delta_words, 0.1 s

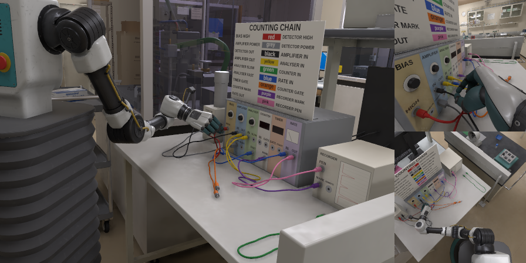R 104 353 1266, 73 66 17, 47 -30 -83, 0, tips 16 39 121, 17 53 122, 6 44 71, -10 40 63, -21 39 57. Base. Camera 1266, 1 27 96, 100 -3 0

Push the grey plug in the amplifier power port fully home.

R right 8 down 25 away 3 tipaway 0 open 12t499489503i497513504m500500502r500500502l500500502 B500500500
